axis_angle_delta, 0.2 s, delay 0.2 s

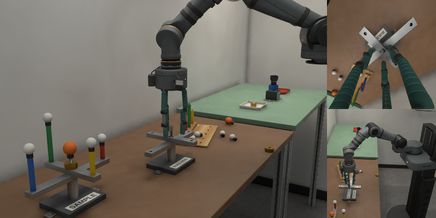R 642 101 918, -1 0 -100, 27 96 0, 54. Base. Camera 327 1143 1253, 30 -92 -24, -95 -31 0

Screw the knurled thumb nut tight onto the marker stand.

position: -0.7 -0.4 4.8; rotation: 0.01 -0.03 1.00 3.5
base: 0.0 0.0 0.0
